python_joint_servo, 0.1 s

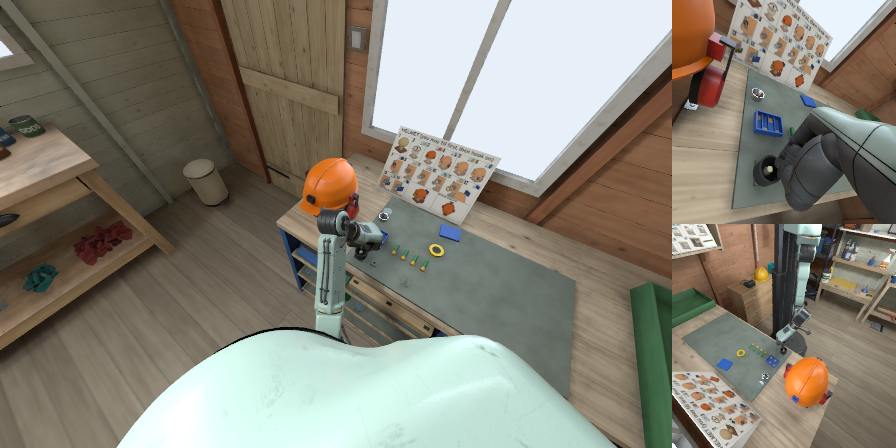R joints 39 12 117 -34 -106 45, 391 -382 85, -1 0 -100, -19 -98 0, 0, tips 27 53 96, 23 58 149, 8 52 90, -14 48 80. Torso joints 586. Base. Head -36 52. Camera 91 -44 780, 50 -36 -78, -59 -81 0
arm.servo_j([0.682, 0.202, 2.048, -0.592, -1.859, 0.794])
arm.gripper.move(0.000)
arm.move_thumb(0.027, 0.053, 0.096)
arm.move_index(0.023, 0.058, 0.149)
arm.move_middle(0.008, 0.052, 0.090)
arm.move_ring(-0.014, 0.048, 0.080)
torso.move(0.586)
base.move(0.000, 0.000, 0.000)
head.move(-0.626, 0.902)

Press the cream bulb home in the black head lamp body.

arm.servo_j([0.682, 0.205, 2.048, -0.592, -1.860, 0.791])
arm.move_thumb(0.028, 0.053, 0.097)
arm.move_index(0.023, 0.058, 0.150)
head.move(-0.623, 0.902)
